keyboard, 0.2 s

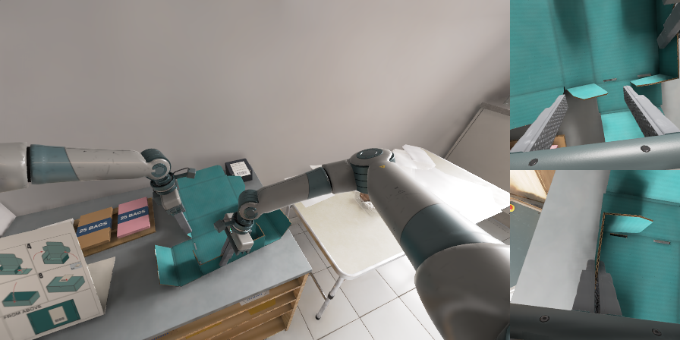R -111 682 347, -38 91 -19, -46 0 89, 3. L -253 590 451, 9 99 4, 46 -1 -89, 90. Base. Camera 718, 0 63 78, 100 0 0

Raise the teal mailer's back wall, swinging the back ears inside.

R> x1 L> a3 f6 w3
